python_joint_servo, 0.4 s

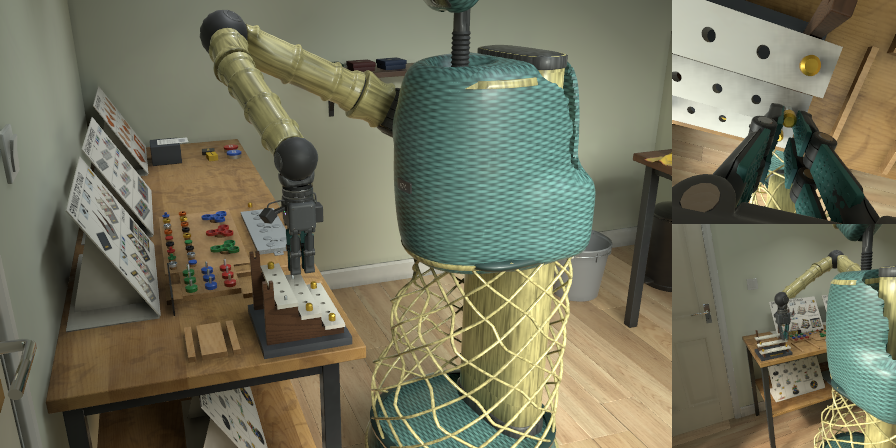R joints 119 14 66 119 -71 -63 -75, 529 122 108, 0 0 -100, -18 -98 0, 13. Torso joints 541. Base. Camera 1031 1366 711, -40 -84 -36, -90 44 -3
arm.servo_j([2.080, 0.238, 1.144, 2.070, -1.237, -1.103, -1.315])
arm.gripper.move(0.013)
torso.move(0.541)
base.move(0.000, 0.000, 0.000)

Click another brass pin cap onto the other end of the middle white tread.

arm.servo_j([2.062, 0.231, 1.122, 2.066, -1.264, -1.084, -1.310])
arm.gripper.move(0.000)
